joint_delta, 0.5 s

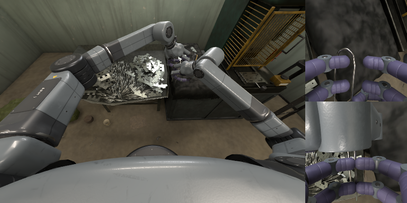R joints 21 54 -28 128 52 -72 152, 650 -181 158, 50 34 -79, -11 -89 -45, 0, tips 22 -9 155, 22 8 155, -22 8 155, -22 -8 155. L joints 82 10 -81 59 -86 60 -66, 724 -215 197, 18 -54 -82, -39 -81 45, 19, tips 22 19 156, 22 -19 156, -22 -19 156, -22 19 156. Torso joints 346. Camera 121 -2 636, 56 -2 -83, -3 -100 0

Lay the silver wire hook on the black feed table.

R512497499490513488495500t500504499i500492496m500492496r500509495 L524573516588510532526499t500500499i500500500m500500500r500500500
